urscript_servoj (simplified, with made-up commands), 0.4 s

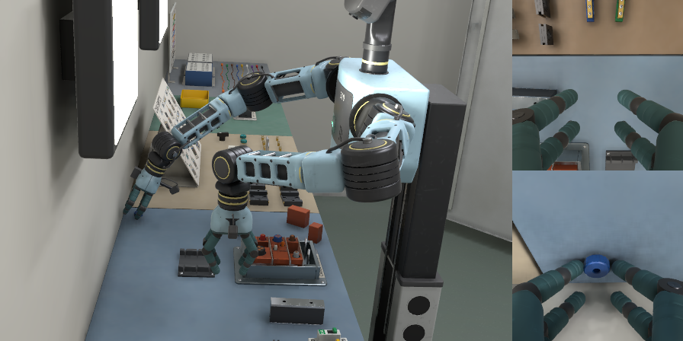R joints 72 35 -104 61 -110 40 130, 643 -273 904, 43 0 -90, 1 100 0, 27, tips 19 -21 131, 19 22 131, -19 21 131, -19 -21 131. L joints 108 76 -121 125 -95 76 48, 380 295 1050, 0 1 -100, 100 -1 0, 38, tips 19 27 131, 19 -27 132, -19 -27 131, -19 26 131. Torso joints 844. Base. Camera 436 1490 1722, -8 -93 -36, -100 6 6
right: servoj([1.2484, 0.6149, -1.8078, 1.0564, -1.9261, 0.6962, 2.2732])
right: rq_move(194)
right: set_thumb([0.019, -0.021, 0.131])
right: set_index([0.019, 0.022, 0.131])
right: set_middle([-0.019, 0.021, 0.131])
right: set_ring([-0.019, -0.021, 0.131])
left: servoj([1.8864, 1.3235, -2.1174, 2.1821, -1.6518, 1.3345, 0.8370])
left: rq_move(168)
left: set_thumb([0.019, 0.027, 0.131])
left: set_index([0.019, -0.027, 0.132])
left: set_middle([-0.019, -0.027, 0.131])
left: set_ring([-0.019, 0.026, 0.131])
set_torso([0.844])
set_base([0.000, 0.000, 0.0000])

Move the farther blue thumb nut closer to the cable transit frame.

right: rq_move(211)
right: set_thumb([0.019, -0.017, 0.131])
right: set_index([0.019, 0.021, 0.131])
right: set_middle([-0.019, 0.014, 0.131])
right: set_ring([-0.019, -0.013, 0.131])
left: rq_move(169)
set_base([0.000, 0.000, 0.0002])
